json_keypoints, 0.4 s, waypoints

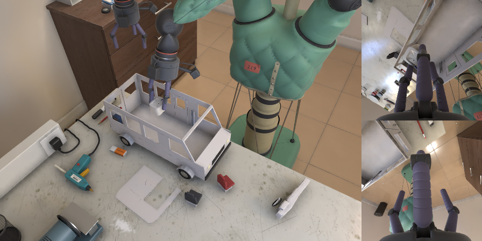R 470 -401 278, 0 0 -100, 0 -100 0, 102. L 617 -171 225, 31 0 -95, -47 -87 -15, 43. Camera 1129 282 874, -54 -40 -74, -56 83 -4
{"right": {"points": [470.0, -401.3, 397.7, 469.8, -340.1, 277.8, 469.8, -462.0, 277.6]}, "left": {"points": [580.0, -170.6, 338.8, 602.2, -198.2, 219.9, 631.9, -143.3, 229.5]}}

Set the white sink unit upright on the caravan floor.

{"right": {"points": [470.5, -401.5, 397.4, 470.2, -340.3, 277.6, 470.2, -462.3, 277.3]}, "left": {"points": [596.0, -171.0, 226.9, 620.1, -194.2, 108.6, 645.3, -147.5, 116.7]}}
